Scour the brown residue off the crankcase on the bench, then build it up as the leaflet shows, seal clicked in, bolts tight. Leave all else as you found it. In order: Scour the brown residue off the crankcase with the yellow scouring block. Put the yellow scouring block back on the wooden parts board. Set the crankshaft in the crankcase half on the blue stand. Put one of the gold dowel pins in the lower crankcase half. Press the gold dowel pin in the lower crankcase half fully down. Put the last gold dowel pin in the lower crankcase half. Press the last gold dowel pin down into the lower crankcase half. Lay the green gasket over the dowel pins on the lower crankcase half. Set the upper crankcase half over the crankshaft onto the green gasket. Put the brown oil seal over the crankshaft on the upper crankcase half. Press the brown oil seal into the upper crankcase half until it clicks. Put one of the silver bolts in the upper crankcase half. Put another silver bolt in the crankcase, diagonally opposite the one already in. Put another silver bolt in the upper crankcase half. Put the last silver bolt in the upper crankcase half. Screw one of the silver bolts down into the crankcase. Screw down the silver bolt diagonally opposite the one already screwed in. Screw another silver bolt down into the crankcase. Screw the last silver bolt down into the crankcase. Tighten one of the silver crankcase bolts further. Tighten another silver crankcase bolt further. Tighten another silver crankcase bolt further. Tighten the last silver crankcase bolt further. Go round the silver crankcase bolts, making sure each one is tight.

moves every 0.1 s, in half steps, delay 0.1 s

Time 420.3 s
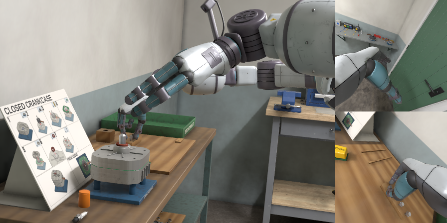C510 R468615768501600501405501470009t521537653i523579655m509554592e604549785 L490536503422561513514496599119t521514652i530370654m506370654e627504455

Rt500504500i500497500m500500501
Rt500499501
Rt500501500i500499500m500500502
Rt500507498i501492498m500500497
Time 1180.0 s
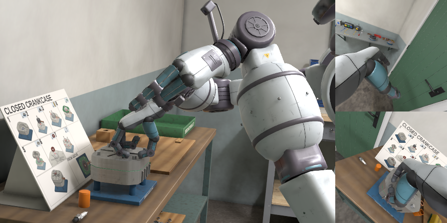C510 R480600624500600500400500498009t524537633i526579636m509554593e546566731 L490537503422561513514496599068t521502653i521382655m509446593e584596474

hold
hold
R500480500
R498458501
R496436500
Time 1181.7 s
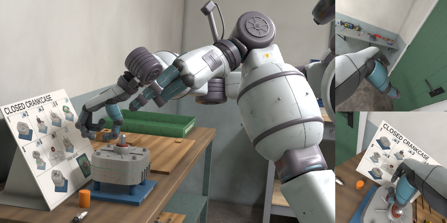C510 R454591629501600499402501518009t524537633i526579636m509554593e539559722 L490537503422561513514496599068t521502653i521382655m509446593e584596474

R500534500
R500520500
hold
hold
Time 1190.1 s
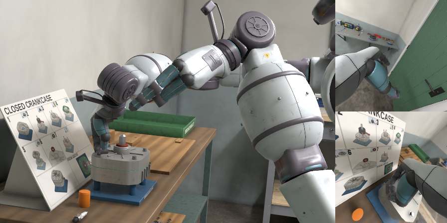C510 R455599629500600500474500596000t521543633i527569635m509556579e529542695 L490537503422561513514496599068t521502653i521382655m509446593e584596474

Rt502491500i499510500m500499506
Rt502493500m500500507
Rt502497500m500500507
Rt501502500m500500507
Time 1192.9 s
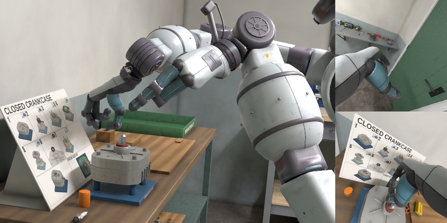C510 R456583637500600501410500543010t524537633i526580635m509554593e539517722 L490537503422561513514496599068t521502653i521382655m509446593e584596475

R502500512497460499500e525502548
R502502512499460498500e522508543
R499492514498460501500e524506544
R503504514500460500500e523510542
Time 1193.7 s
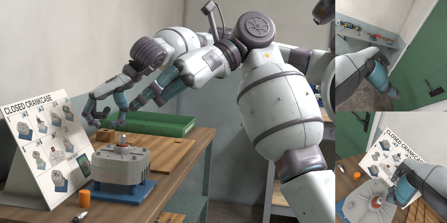C510 R456583642500600500401500488010t524537633i526580635m509554593e548520739 L490537503422561513514496599068t521502653i521382655m509446593e584596474

R502500512500460500500e516512525
R502500512498462501500e515512523
R502502512497460499500e514514522
R501502513497460499500e513516520
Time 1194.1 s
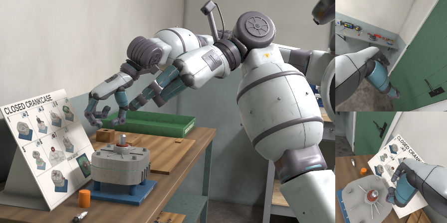C510 R457583644500600501408500460010t524537633i526580635m509554593e551522745 L490537503422561513514496599068t521502653i521382655m509446593e584596474

R501498513499460498500
R502500512500460500500
R502500512500460500500
R501502513499460498500
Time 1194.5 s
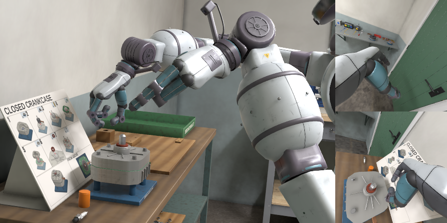C510 R457583647500600500423500436010t524537633i526580635m509554593e553526748 L490537503422561513514496599068t521502653i521382655m509446593e584596474

R500500512499460498500
R501504511500460500500
R500504509500460500500e493524492
R500504509500460500500e491522489
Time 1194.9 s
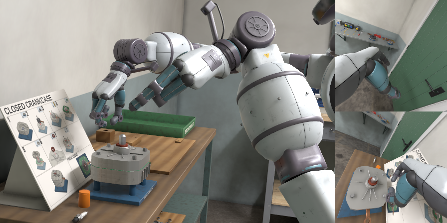C510 R457583649500600500444500417010t524537633i526580635m509554593e553532748 L490537503422561513514496599068t521502653i521382655m509446593e584596474

R500504509499460498500e490524485
R502506508499460498500e485524481
R501508506500464500500
R500508504500470500500
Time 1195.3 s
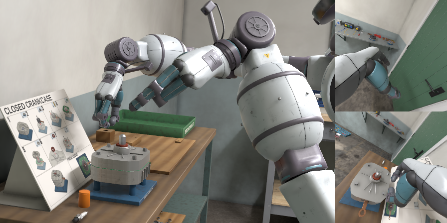C510 R458584651500600500469500405010t524537633i526580635m509554593e551537746 L490537503422561513514496599068t521502653i521382655m509446593e584596475

R500518509500480500500
R502528512502488499500
R501542511
R500548504e503520501
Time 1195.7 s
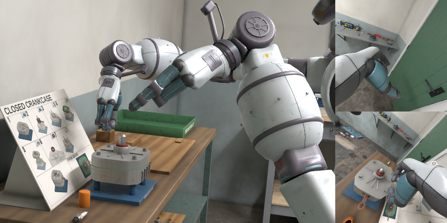C510 R458588653500600500482500402010t524537633i526580635m509554593e549541743 L490537503422561513514496599068t521502653i521382655m509446593e584596474

R501548502e503518501
R500536500e503514501
R500522500e504510503
hold
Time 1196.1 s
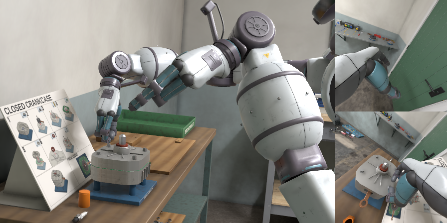C510 R458597653501600500482500402010t524537633i526580635m509554593e550545743 L490537503422561513514496599068t521502653i521382655m509446593e584596475

hold
hold
hold
R500506500
R498510501498500501500
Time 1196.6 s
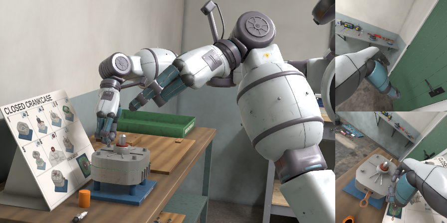C510 R458597653500600500482500402010t524537633i526580635m509554593e550545744 L490537503422561513514496599068t521502653i521382655m509446593e584596474

R498514501
R498512501
R500506500500498500500
hold
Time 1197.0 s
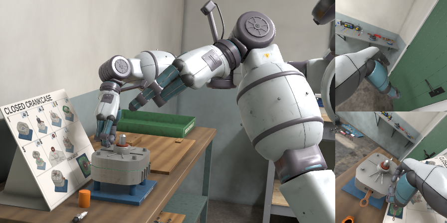C510 R458600653500600500482500402010t524537633i526580635m509554593e550547744 L490537503422561513514496599068t521502653i521382655m509446593e584596474

hold
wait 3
R499500498
hold
hold
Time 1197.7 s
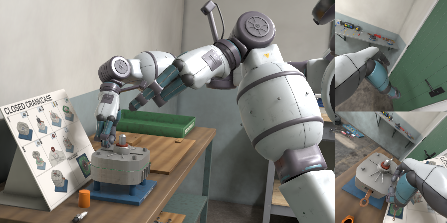C510 R458600653500600500483500401010t524537633i526580635m509554593e550547743 L490537503422561513514496599068t521502653i521382655m509446593e584596474

hold
R501502502500502500500i500498500
Rt500503500i500495500
R501502502502502499500
R500500500502502499500t500504500i501495500
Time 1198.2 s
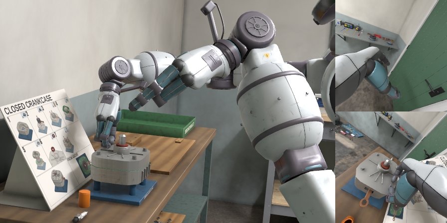C510 R458600653500600500482500402008t524538633i526578635m509554593e550547744 L490537503422561513514496599068t521502653i521382655m509446593e584596474

R500500500500502500500t500503500i501495500
R500500500500506500500t500503500i501495500
R501500502500522500500t500503500i500495500
R501498502500534500500t500499500i500499500e515482523
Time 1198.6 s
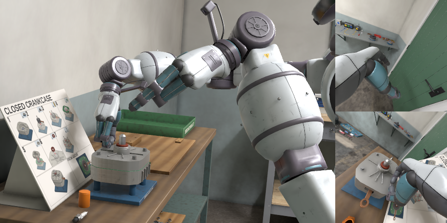C510 R458600653500600500480500402001t524542633i527571636m509554593e550547744 L490537503422561513514496599068t521502653i521382655m509446593e584596474

R501500502498528501500t501505497i501495497m500500498
Rt502513494i503487493m500499496
Rt502518491i503483490
Rm500500496
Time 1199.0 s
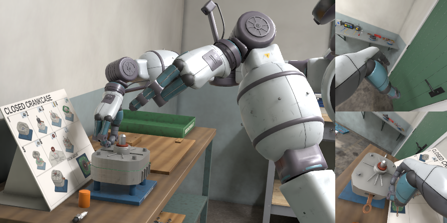C510 R458600653500600500463500407000t524544632i528569635m509554591e553545747 L490537503422561513514496599068t521502653i521382655m509446593e584596474

R500502500i502483490m500500496
R500502500502510499500m500500496
R501504502502530499500m500500496
R499504503500534500500m500500496
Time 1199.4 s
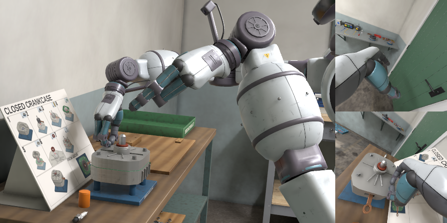C510 R458600653500600500461500408000t524544633i528569635m509554586e553544748 L490537503422561513514496599068t521502653i521382655m509446593e584596474

hold
Rm500500496
hold
hold
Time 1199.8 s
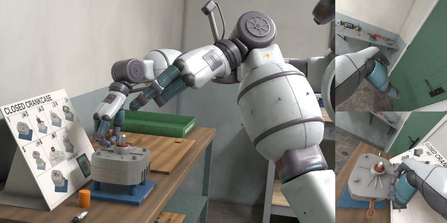C510 R458600653500600500448500415000t523544633i527569635m509554582e554542750 L490537503422561513514496599068t521502653i521382655m509446593e584596474

R499504503500520500500m500502498e504480507
R497504504500536500500
R497504504501530502500
R497504504500514500500
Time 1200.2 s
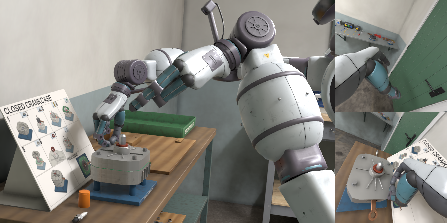C510 R458600653500600500438500421000t522544633i527569635m509556578e555539751 L490537503422561513514496599068t521502653i521382655m509446593e584596474

hold
hold
hold
R497504504502520499500
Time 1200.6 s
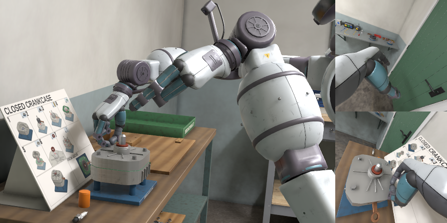C510 R458600653500600499434500425000t522544633i527569635m509556578e556538752 L490537503422561513514496599068t521502653i521382655m509446593e584596474

R498504505502536499500t506517492
R498504505501530502500
R498504505501514502500
R498504505500504500500
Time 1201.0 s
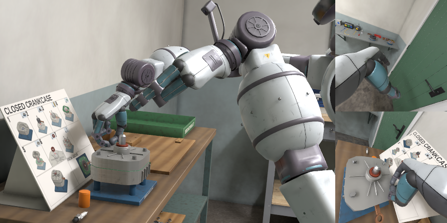C510 R458600653500600500423500437000t521544633i527569636m509556578e556536752 L490537503422561513514496599068t521502653i521382655m509446593e584596474

hold
hold
R497504506500522500500
R497504506500538500500e499482498
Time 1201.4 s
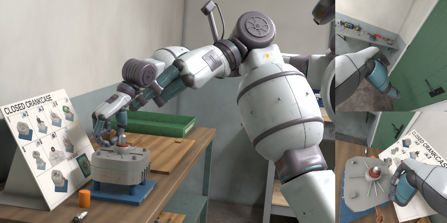C510 R458600654500600500422500438000t521544633i527569636m509556578e556536753 L490537503422561513514496599068t521502653i521382655m509446593e584596474

R497504506500532500500
hold
hold
Rt508518491
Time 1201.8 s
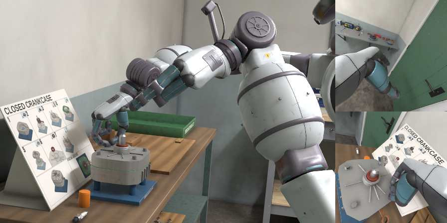C510 R458600654500600499412499453000t521544633i527569636m509556578e556533752 L490537503422561513514496599068t521502653i521382655m509446593e584596475

hold
R501502497500500500500
hold
hold
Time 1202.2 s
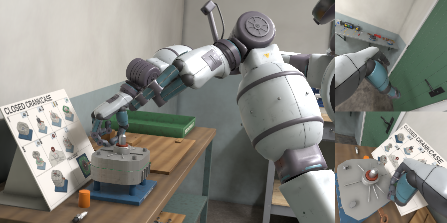C510 R458600654500600500412499453000t523544633i527569636m509556578e556533752 L490537503422561513514496599068t521502653i521382655m509446593e584596475

hold
R500500500
hold
hold
hold
R500500500
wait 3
Rt505514493i503487492
Rt502505497i501495497
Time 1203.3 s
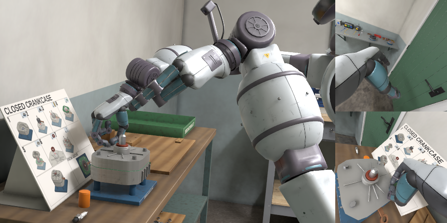C510 R458600654500600500412499452000t523544633i527569636m509556578e556533753 L490537503422561513514496599068t521502653i521382655m509446593e584596474

Rt499500500i499500500
Rt498499500i498501500
Rt499499500
Rt501498500i500502500
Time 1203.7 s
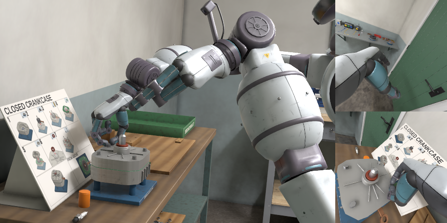C510 R458599654500600500412499453000t523544633i527569636m509556578e556533753 L490537503422561513514496599068t521502653i521382655m509446593e584596475

Rt501496500i500503500
Rt501493500i499508500m500499504
Ri498509500m500499507
Rt500497500i499506499m500500507
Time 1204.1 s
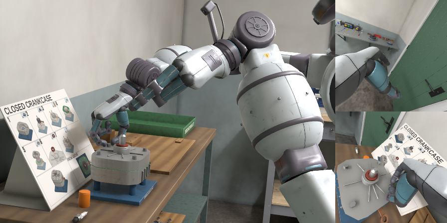C510 R458600654500600500412500453006t524538633i527575636m509555580e556533753 L490537503422561513514496599068t521502653i521382655m509446593e584596475

Rm500500508
Rm500500507
Rm500499506
R500502500
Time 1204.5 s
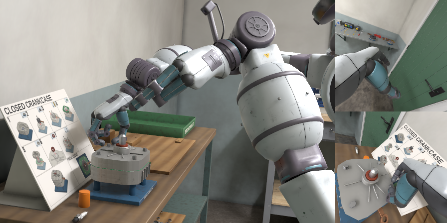C510 R458600654500600500412500453010t524537633i526579635m509555590e556533753 L490537503422561513514496599068t521502653i521382655m509446593e584596475

R500504500502500499500
hold
Rm500500501
hold
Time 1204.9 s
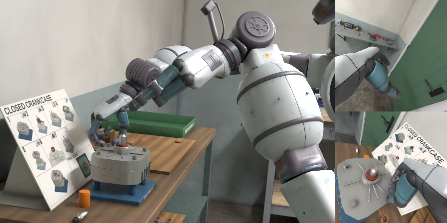C510 R458600654500600500412500453010t524537633i526579635m509554593e556533752 L490537503422561513514496599068t521502653i521382655m509446593e584596475

hold
R500478500
R502452499
R506426499
R514424497500498500500e507458505
